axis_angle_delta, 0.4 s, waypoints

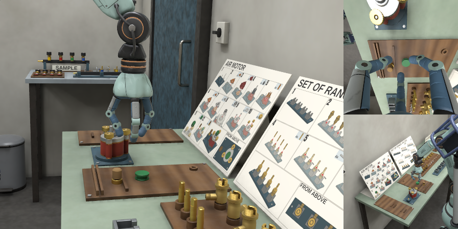R 394 -102 101, 0 0 -100, 85 -52 -1, 44, tips 0 -30 146, 26 14 147, -26 15 147. Base. Camera 225 -1052 364, 27 94 -22, 96 -26 4

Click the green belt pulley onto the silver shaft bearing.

position: 2.0 -4.6 -5.2; rotation: -0.08 -0.03 1.00 6.1; thumb: 0.0 0.0 0.0; index: 0.0 0.0 0.0; middle: 0.0 0.0 0.0
base: 0.0 0.0 0.0
